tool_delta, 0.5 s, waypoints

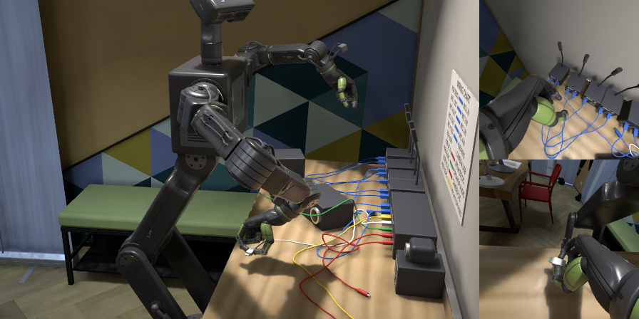R 26 751 1296, -24 91 -33, -83 -2 56, 5, tips 18 32 106, 18 60 109, 7 45 62, -10 43 56, -22 42 51. L 390 502 1908, 18 83 -52, -75 -23 -62, 13, tips 15 -27 124, 15 -67 125, 7 -43 74, -10 -40 66, -21 -39 60. Base. Camera 794, 0 35 94, 100 0 0

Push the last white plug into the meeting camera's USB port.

R489441447527500442495t500507496i502490494m500500500r500499500l500500500 L500499500500500500499t500501500i500500500m500500500l500500500 B500500500
